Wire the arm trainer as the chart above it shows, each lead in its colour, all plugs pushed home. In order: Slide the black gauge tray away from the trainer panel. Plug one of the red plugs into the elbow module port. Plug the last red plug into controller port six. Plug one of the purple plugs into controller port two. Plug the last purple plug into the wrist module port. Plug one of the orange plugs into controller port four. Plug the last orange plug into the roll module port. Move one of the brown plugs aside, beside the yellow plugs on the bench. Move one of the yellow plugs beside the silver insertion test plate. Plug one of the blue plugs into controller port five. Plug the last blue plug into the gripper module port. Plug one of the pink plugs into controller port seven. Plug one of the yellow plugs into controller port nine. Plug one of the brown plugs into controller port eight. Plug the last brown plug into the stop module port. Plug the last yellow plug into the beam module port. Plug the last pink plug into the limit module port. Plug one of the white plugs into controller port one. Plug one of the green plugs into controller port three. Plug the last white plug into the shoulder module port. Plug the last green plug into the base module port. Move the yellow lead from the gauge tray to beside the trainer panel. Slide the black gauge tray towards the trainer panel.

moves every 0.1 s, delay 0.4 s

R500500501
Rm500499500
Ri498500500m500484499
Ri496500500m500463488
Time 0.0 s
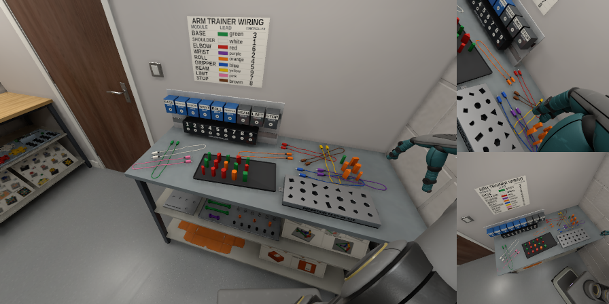C540 R601572319500600500500500600081t513490603i518589604m503590605e539550257

Ri496500500m501453468
Ri497500500m502464463
Rm501484473
Rm501496488
Rm500499494
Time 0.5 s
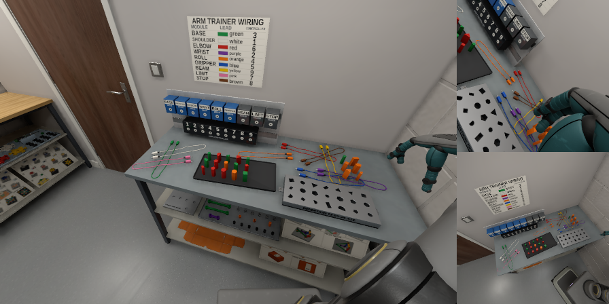C540 R601572319500600500500500600068t513490603i514589604m504553593e539550257

Rm500500496
R500500502m500500497
R497502508501498500500
R492504518503495501500
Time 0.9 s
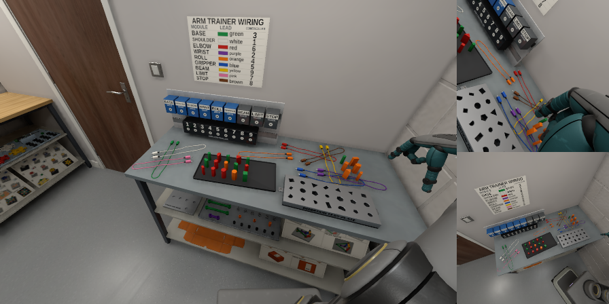C540 R601572319500600500500500600061t513489603i513589604m505537565e539550257

R484508532506491502500
R474511546508488503500
R462515559511485504500
R449518568513482506500
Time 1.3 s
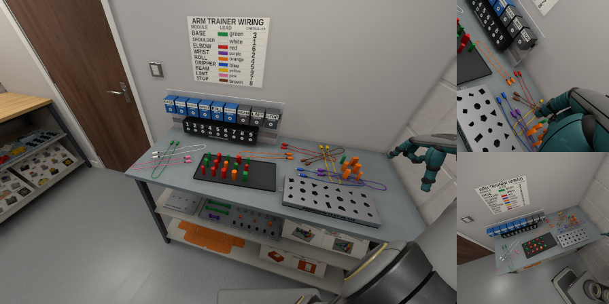C540 R600573321500600501498499600061t513489603i513589604m505537562e539550257

R434521575515480508500
R418525577515479511500
R401529576515480513500
R385534569513481515500
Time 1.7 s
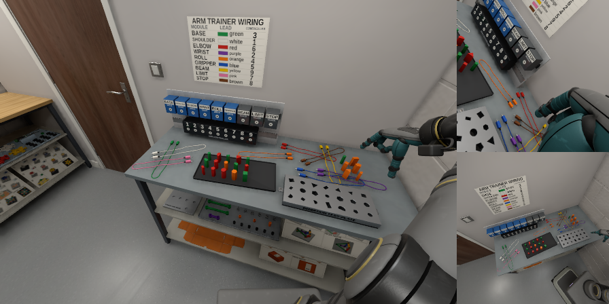C540 R591576336497599510486490598061t513489603i513589604m505537562e540550258

R370539558510483516500
R359546542506485517500
R352554523501487516500
R349563501496490513500e486503519
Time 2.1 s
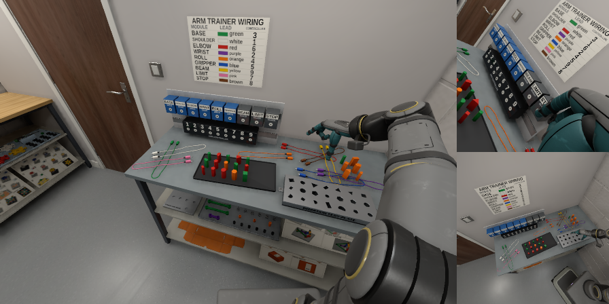C540 R559586364479595524464470588061t513489603i513589604m505537562e542551263

R351573477491492509500e480504518
R359584453486494503500e474504516
R404588459481512499500e475504513
R505566501479545499500e486502507
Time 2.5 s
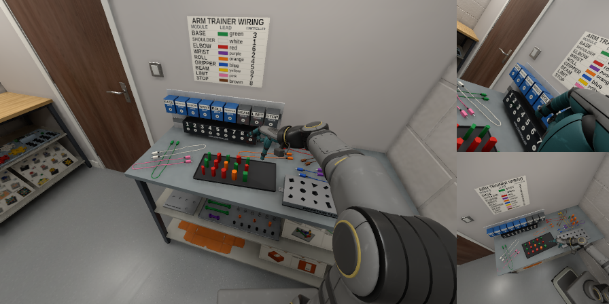C540 R519599375461589523457460581061t513489603i513589604m505537562e542551268

R602538542481576503500e497501503
R641515552486590508500
R608505534492584512500
R547501510497570514500
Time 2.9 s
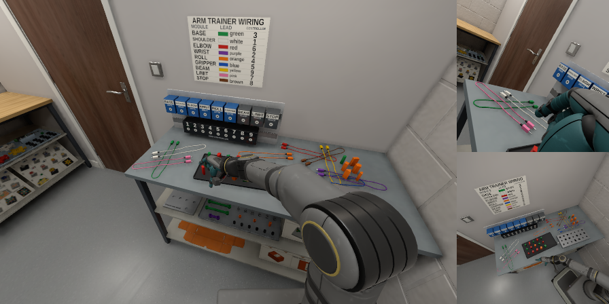C540 R480627365458590511467474591061t513489603i513589604m505537562e534553274

R497499494502557515500
R475497485507548515500
R470496479510542513500
R472494476512537511500
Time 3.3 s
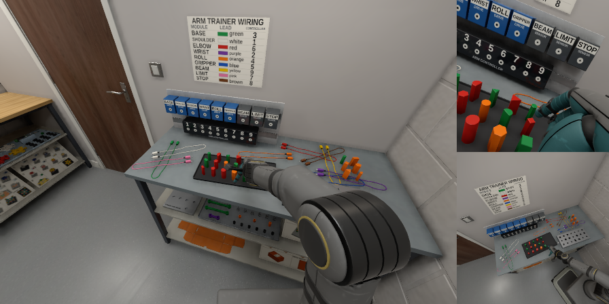C540 R516632378468589534556489582061t513489603i513589604m505537562e533553275

R476492475512532510500
R480492475512527508500
R484492477512522506500
R488492480510518505500
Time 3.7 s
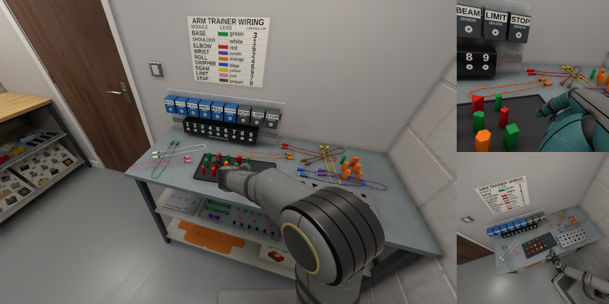C540 R509631374476581553588495548061t513489603i513589604m505537562e530554276

R492494485508513503500
R495496490505508502500
R498498495
hold
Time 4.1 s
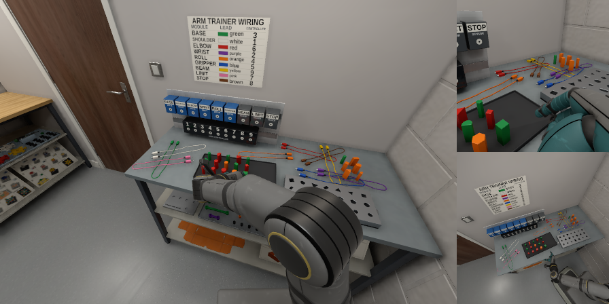C540 R503628367488571569598499519061t513489603i513589604m505537562e525555276

hold
hold
hold
hold
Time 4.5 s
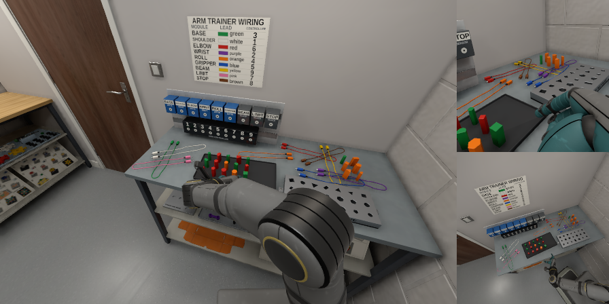C540 R501627363493567574600500510061t513489603i513589604m505537562e523555276

R502499501
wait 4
B503506493
B509518480
B517533464
B523544451
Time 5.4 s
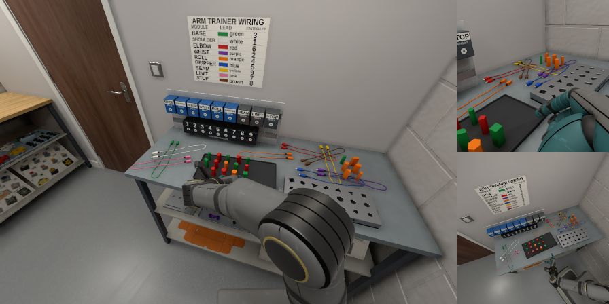C540 R501627363493567574600500510061t513489603i513589604m505537562e523555276

B528551443
B530554439
B529553440
B525548446
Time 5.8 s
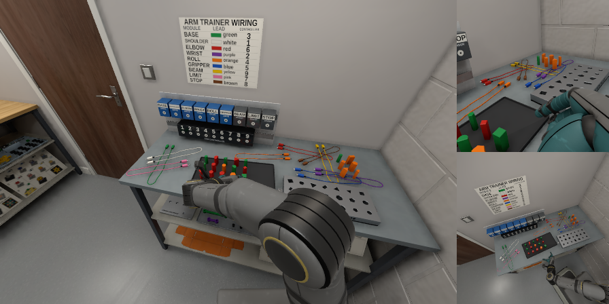C540 R501627364493567574599500510061t513489603i513589604m505537562e523555276

B520538457
B513525472
B506511487
hold
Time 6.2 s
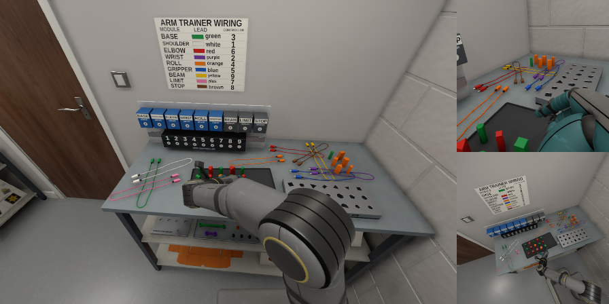C540 R501627363493567574600500510061t513489603i513589604m505537562e526555274

hold
hold
hold
hold
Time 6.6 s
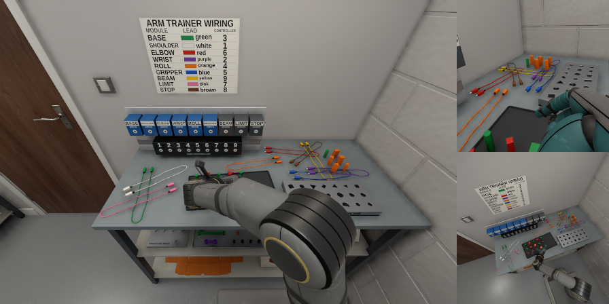C540 R502627363493567574600500510061t513489603i513589604m505537562e524555276

hold
R501509498t500503501i500497501
R501520496t500509501i500492501
R500534492t500511501i500489501
